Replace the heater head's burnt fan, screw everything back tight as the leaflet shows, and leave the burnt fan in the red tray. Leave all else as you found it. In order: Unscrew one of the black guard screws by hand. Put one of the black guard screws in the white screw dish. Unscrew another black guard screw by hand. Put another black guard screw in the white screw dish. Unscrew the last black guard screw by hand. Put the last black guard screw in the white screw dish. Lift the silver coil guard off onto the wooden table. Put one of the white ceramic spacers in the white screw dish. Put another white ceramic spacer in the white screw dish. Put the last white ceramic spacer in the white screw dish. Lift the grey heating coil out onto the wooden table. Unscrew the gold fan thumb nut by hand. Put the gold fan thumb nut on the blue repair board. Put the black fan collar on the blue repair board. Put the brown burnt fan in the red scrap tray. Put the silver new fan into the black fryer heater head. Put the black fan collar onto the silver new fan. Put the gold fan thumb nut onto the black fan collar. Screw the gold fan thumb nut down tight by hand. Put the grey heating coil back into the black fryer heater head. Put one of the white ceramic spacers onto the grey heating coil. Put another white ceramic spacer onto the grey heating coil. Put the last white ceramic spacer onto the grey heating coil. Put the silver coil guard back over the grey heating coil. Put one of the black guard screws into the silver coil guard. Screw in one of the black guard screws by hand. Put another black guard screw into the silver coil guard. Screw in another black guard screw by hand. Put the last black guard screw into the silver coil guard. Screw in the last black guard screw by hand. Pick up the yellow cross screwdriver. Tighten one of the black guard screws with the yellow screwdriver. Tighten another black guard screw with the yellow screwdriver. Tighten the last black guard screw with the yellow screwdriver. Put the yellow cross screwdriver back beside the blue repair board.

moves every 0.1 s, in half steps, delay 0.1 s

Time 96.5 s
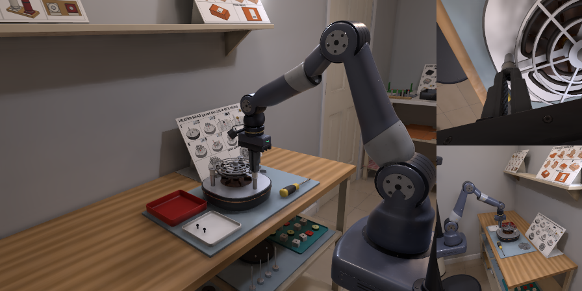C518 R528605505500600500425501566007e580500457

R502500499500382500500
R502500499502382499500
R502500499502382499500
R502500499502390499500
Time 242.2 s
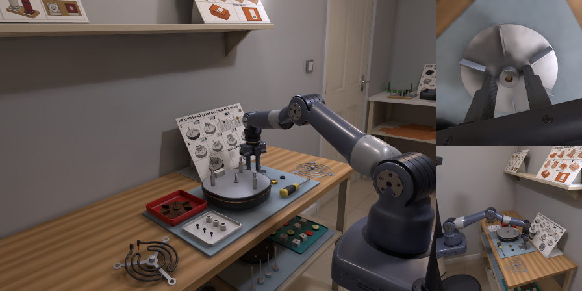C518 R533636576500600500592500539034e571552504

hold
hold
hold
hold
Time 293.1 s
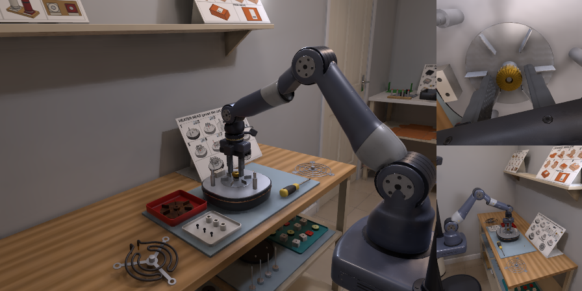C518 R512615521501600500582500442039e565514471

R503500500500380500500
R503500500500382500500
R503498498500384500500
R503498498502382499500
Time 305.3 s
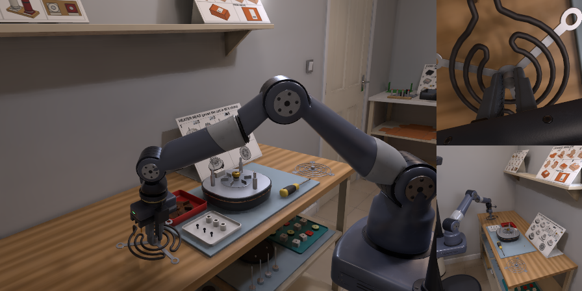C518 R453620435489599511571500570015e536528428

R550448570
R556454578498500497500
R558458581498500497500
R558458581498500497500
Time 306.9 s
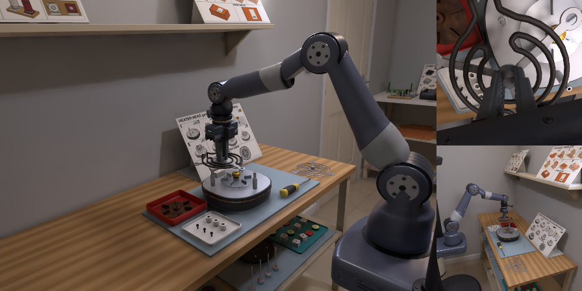C518 R501593506497600502571501570015e568506457

R549512568499500496500
R540520553
R525526534499500498500
R516526518
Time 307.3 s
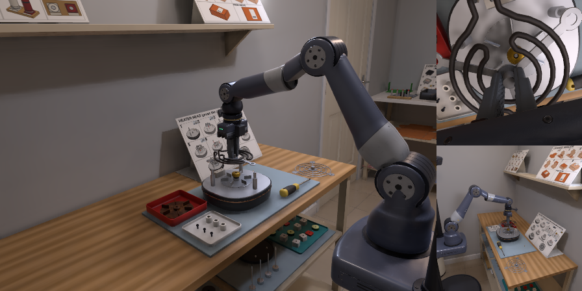C518 R511597520499600501571500570015e570508465

R508520507
R504512502
R503506500500500500500
hold
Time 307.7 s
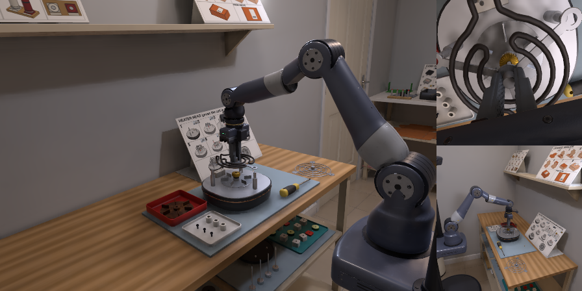C518 R512602522500600500571500570015e569510467

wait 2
R500498497
R500502497499500498500
R500506497
R502508499499498498500
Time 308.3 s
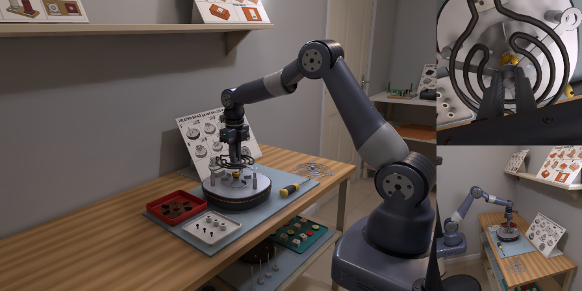C518 R512602521500600500571500570015e568511468

R503506498
R502506499
R502508499
R502508499
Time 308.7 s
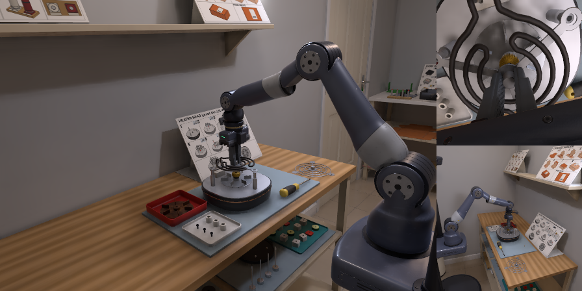C518 R512604521501600499571500571015e568512469

R503508498
R503508498
R502508499
R502508499
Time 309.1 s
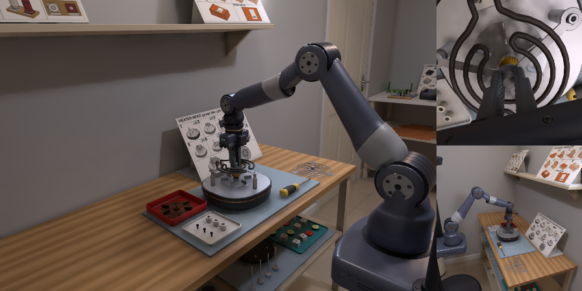C518 R512607521501600499571500571015e567512469

R502510499
R502508499
R502508499500500500500
R502508499
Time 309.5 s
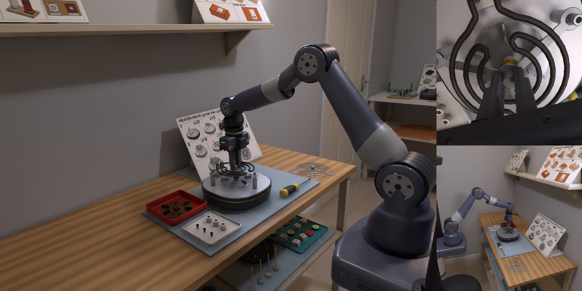C518 R512609521501600499571500571015e566513470

R502508499
R502508499
R502498499
hold
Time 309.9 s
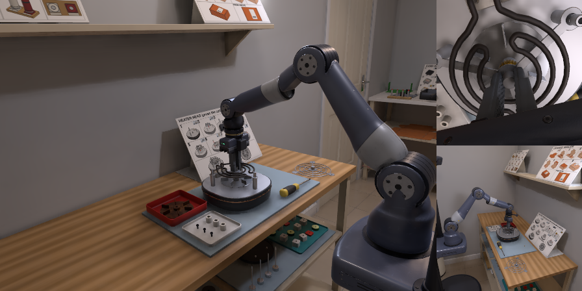C518 R512610521501600499571500571015e566513470

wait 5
R502502499
R502506499
R502512499
R502516499
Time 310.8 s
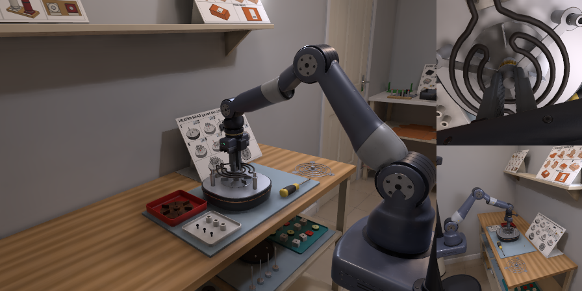C518 R512610521501600499571500571015e566513470

R502522499
R502526499
R502530499
R500532497
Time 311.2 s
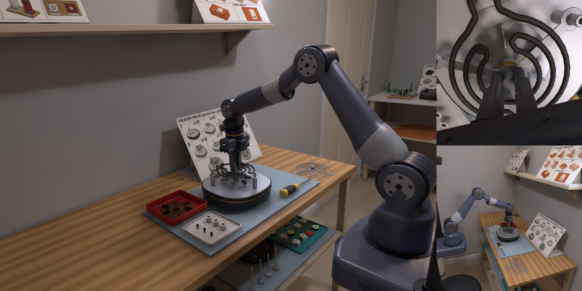C518 R512611521501600500571500571015e566514470

R500536497
R500500500
hold
hold
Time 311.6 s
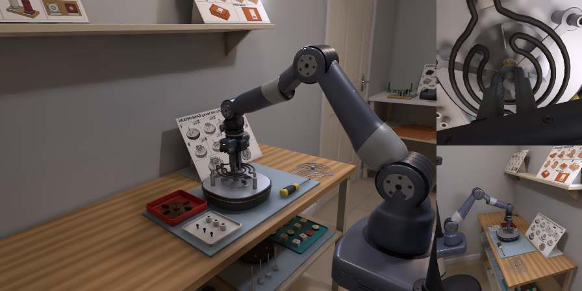C518 R512611521501600499571500571015e566514470

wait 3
R500496497
R500492497
R500490497
hold
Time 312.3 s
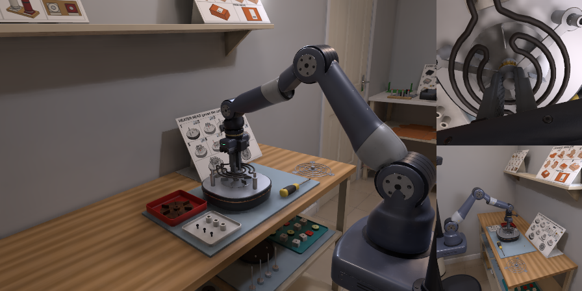C518 R512611521501600499571500571015e566513470

hold
R502496499
R502500499
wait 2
R500502497499500498513
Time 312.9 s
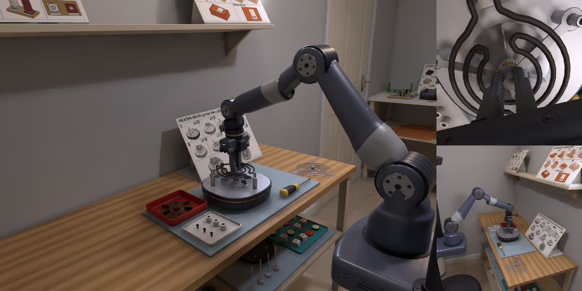C518 R512611521501600499571500571015e566513470

hold
hold
R502502499
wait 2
R502496499
R502488499
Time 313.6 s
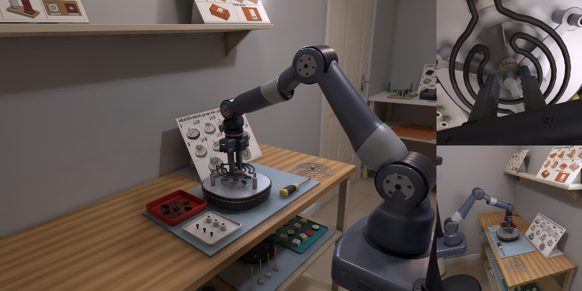C518 R512611521502600499571500571028e566514470

R502474496
R502468489
R496468475
R492474456501500502503
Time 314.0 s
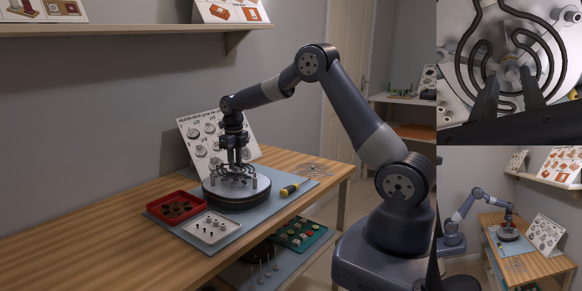C518 R511607520502600499571500571028e567512469

R487486435
R483500418
R479514408
R477522400
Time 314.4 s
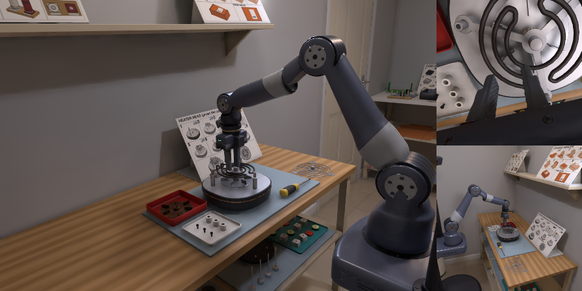C518 R508604507501600499571500571031e568507461

R477532400500500500500
R480538403
R479544406
R481546412
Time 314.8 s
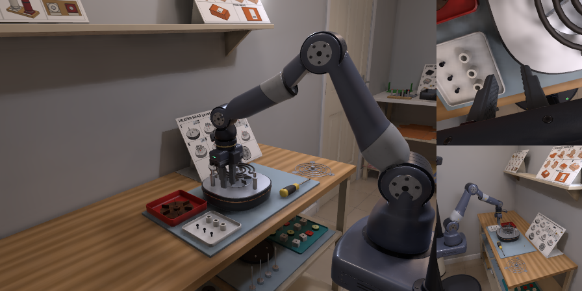C518 R503611485502600500571499571031e565506452

R484542422
R488534437500500503500
R492524456
R497516472
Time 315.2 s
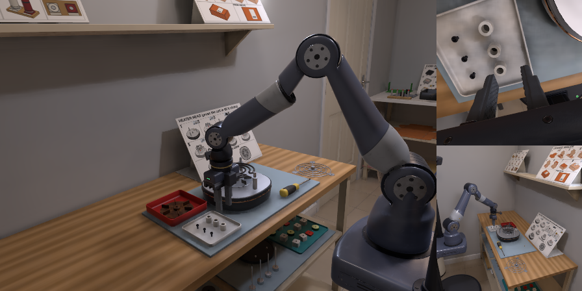C518 R499620468501600500571499571031e560507446

R498506487
hold
hold
hold
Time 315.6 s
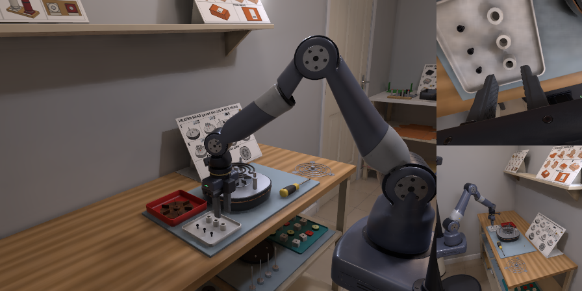C518 R499622464501600500571499571031e559508445

hold
R501506502
R502514503
R502526503
R501534502
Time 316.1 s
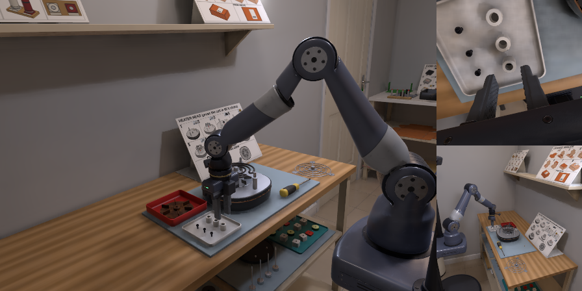C518 R499625465501600500571500571031e558508445

R501536502
R503534500
R503526500
R503514500
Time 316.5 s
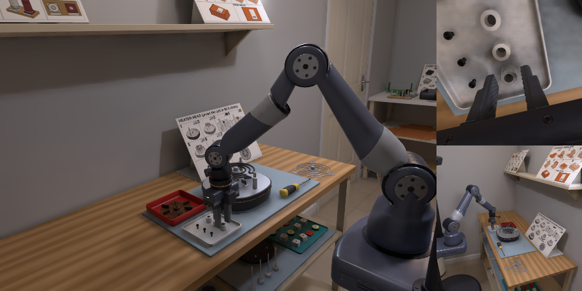C518 R499633465501600500571499571031e554512447

R503506500
hold
hold
R503498500500502500469
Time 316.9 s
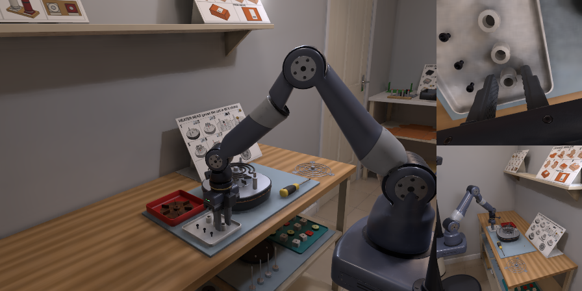C518 R499634465501600500571500571031e553513447

hold
hold
hold
hold
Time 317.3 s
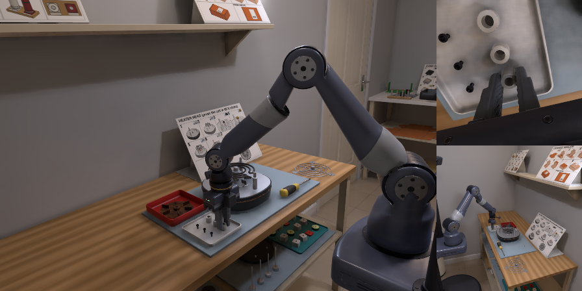C518 R499634465501600500571499570019e553513447

hold
R502492499
R501482502
R502472506
R505464514
R510452527
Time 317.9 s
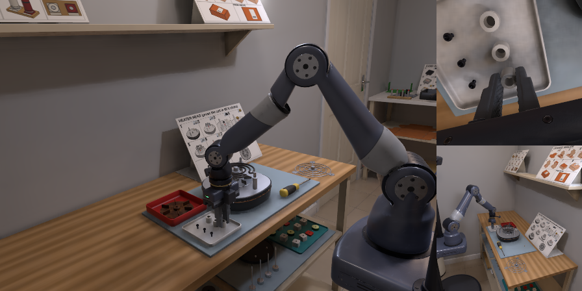C518 R499631466501600500571499570019e555511447

R514444542
R518440561
R521440574
R524442582
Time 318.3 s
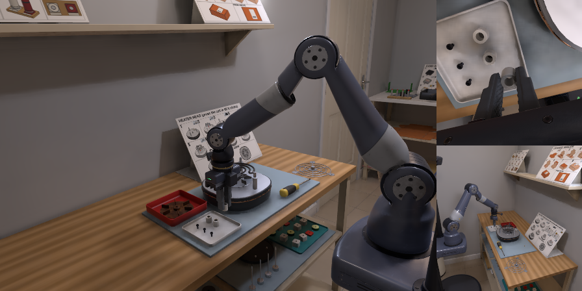C518 R501619475500600500571500570019e561507449

R525444586
R524450589
R524456592
R526464595
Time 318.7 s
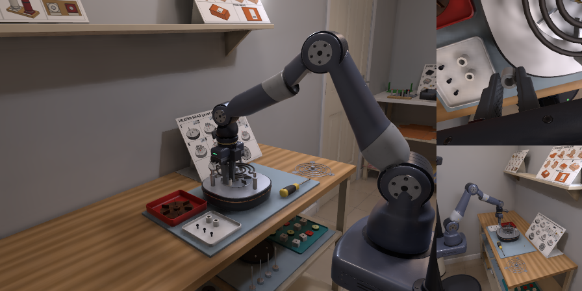C518 R505607494500600499571500570019e567505455

R527470597
R527476600
R528480601
R528482601
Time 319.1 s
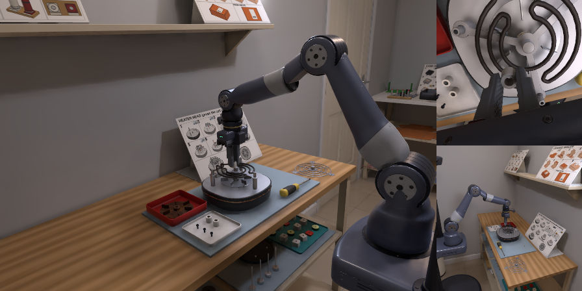C518 R510601515500600499571500570019e569508464

R526482595
R522484583
R519488566
R515492546
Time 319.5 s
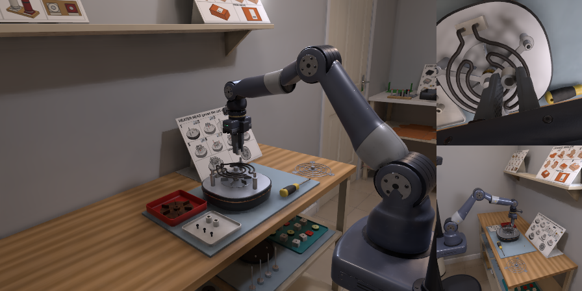C518 R516597536500600499571500570019e569515475

R510494530
R506494515
hold
hold
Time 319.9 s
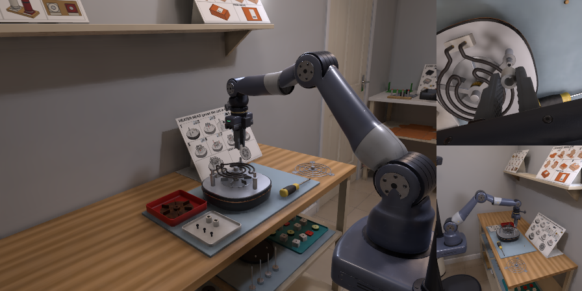C518 R518596544500600499571500570019e569518479

hold
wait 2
R500498497
hold
hold
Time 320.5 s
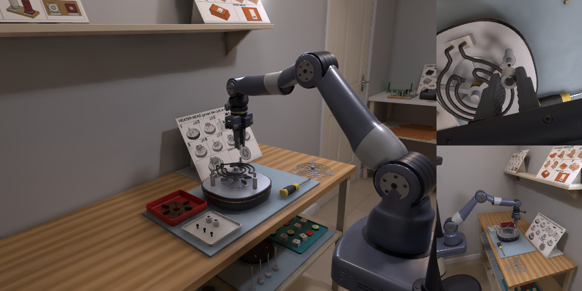C518 R517596543500600500571500570019e569518479

hold
R502500499
R503504498
R505506496
R505506496
R503508498
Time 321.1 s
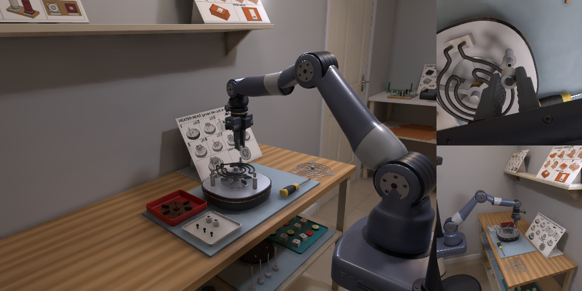C518 R518597543500600500571500570019e569518479

R502510499
R502510499
R502510499
R502508499
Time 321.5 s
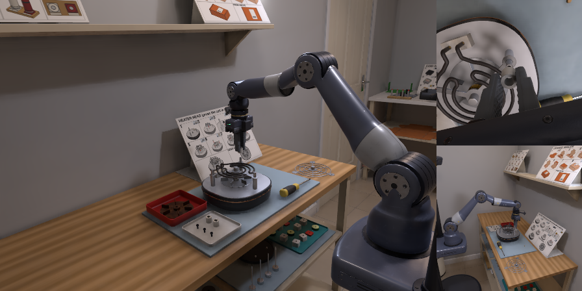C518 R518599543500600500571500570019e569518480

R502508499
R502508499
R502510499
R503510498
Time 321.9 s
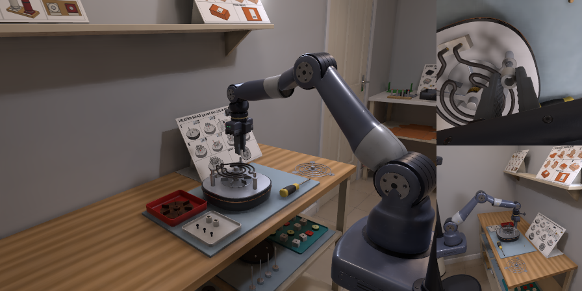C518 R518602543500600500571500570019e569519480

R503508498
R502508499
R502510499
R502510499
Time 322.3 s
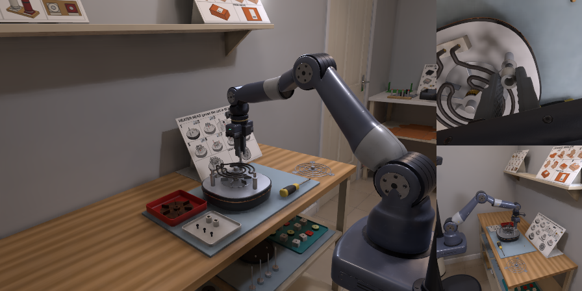C518 R518604543500600500571500570019e568519480

R502508499
R502508499
R502510499
R502510499
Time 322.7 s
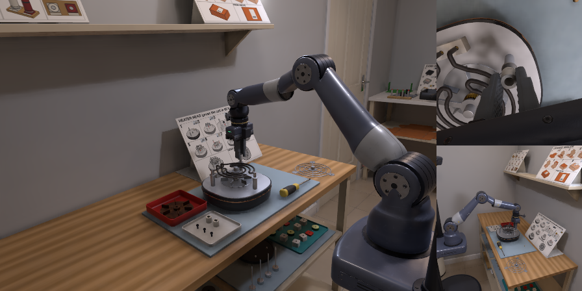C518 R518606543500600500571500570019e568520481

R502508499
R503508498
R503510498
R503508500
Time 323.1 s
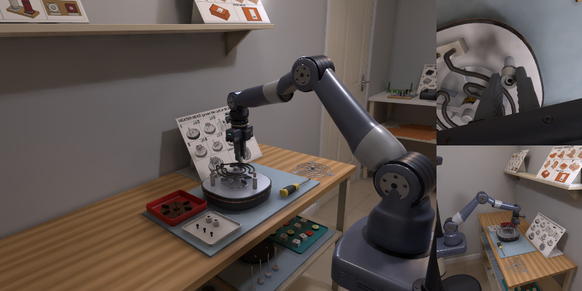C518 R518609543500600500571500570019e568521481

R503510500
R502498499
hold
hold
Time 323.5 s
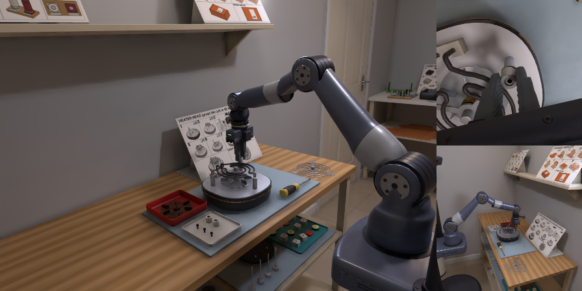C518 R518609543500600499571500570019e568521481

hold
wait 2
R503498500500500500511
hold
hold
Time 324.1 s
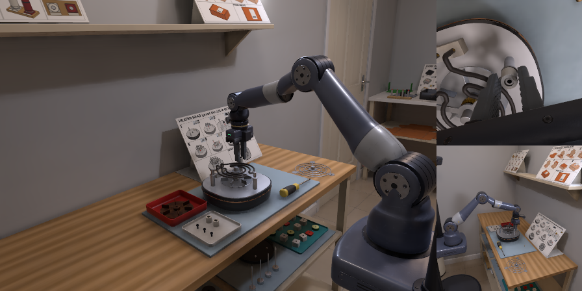C518 R518609543500600500571500570028e568521481

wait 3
R502492499
R502484499
R501474494
R500468490
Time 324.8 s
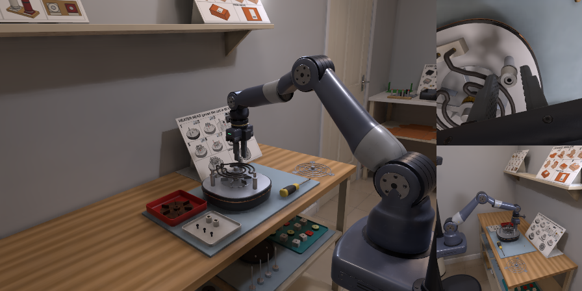C518 R518608543500600500571500570030e568520481

R494468479
R488472464
R482484443
R477494425501498502500
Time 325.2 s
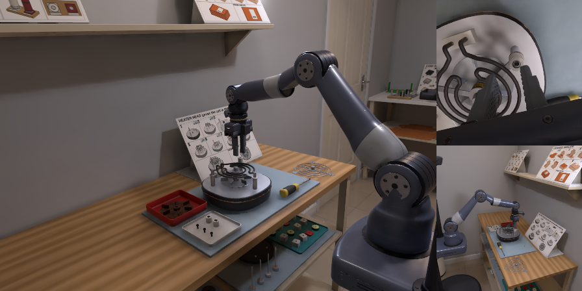C518 R516601538500600500571500570030e569517477

R471504412
R469510406
R468512404
R468512404
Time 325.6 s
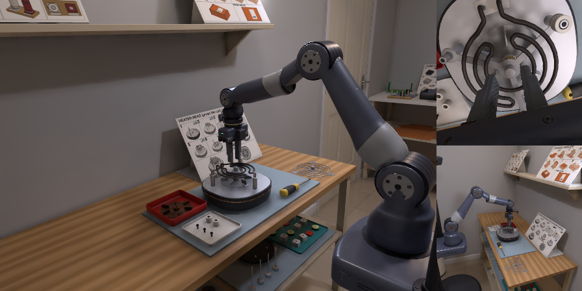C518 R510602520500600500571500571030e568511467

R468516404
R469520406
R469528408
R471536414
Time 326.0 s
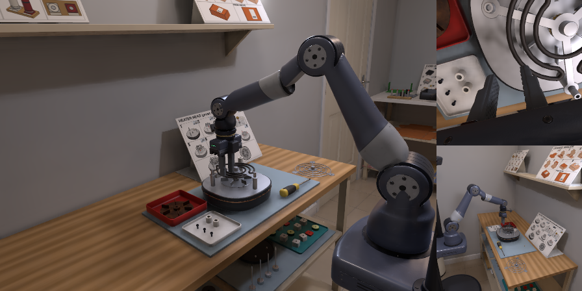C518 R503606499500600501571499571030e565507457

R472544416
R474548422
R479544431
R484536445498498501500
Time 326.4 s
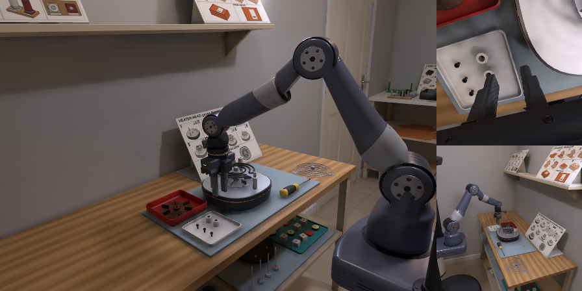C518 R496615480500600501571499571030e560509451

R488524461
R495516476
R499508488
hold
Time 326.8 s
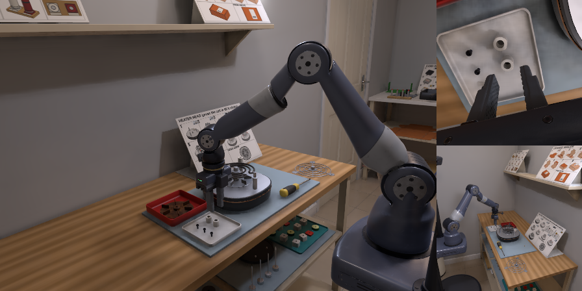C518 R493622471500600500570500571030e556511448

hold
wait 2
R503498500
R504498502
hold
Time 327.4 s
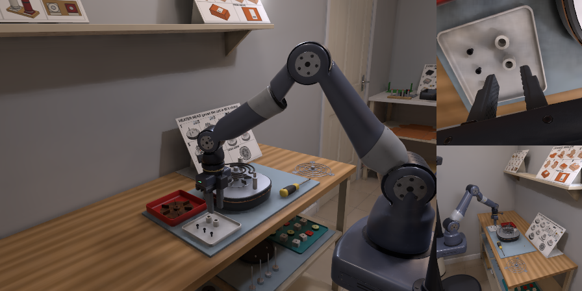C518 R493622471500600500570500571030e556511448

hold
hold
R500506500
R500514500
R500526500
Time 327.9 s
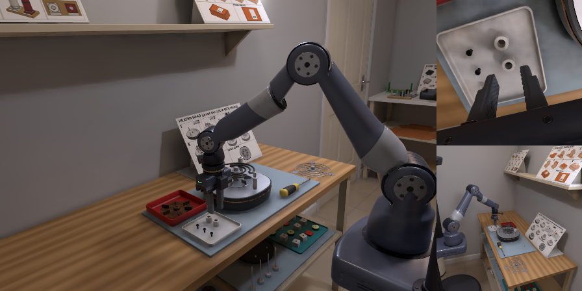C518 R493623471500600500570500571030e556511448

R503534500
R503538500
R503534500
R502526499
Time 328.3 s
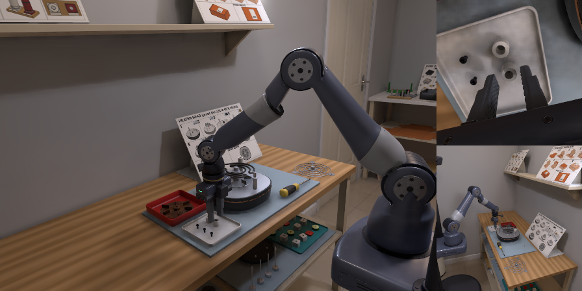C518 R493631471500600500570500571030e552514449

R502514499
R503506500
hold
hold
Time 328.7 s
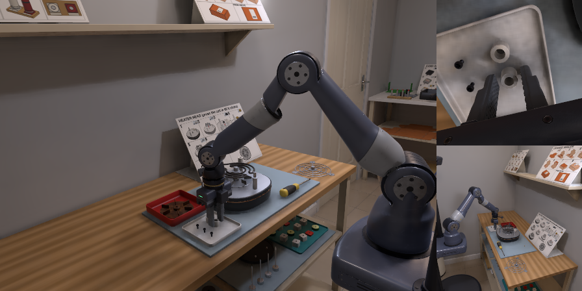C518 R493634471500600500570500571030e550516450

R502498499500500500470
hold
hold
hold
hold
